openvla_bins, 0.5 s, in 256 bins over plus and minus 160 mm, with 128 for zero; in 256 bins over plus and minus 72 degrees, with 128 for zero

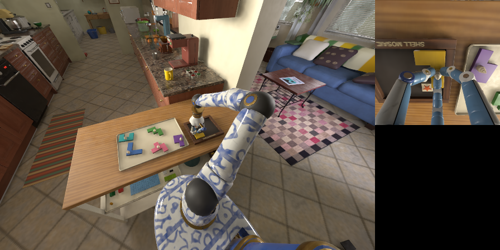R 58 43 853, 0 68 73, -99 -8 7, 12, tips 0 -14 146, 13 7 146, -12 7 146. Base. Camera 713, 0 -68 -74

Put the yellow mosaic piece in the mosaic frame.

128 130 131 128 128 128 0 128 128 128 128 128 128 128 128 128 128 128 128
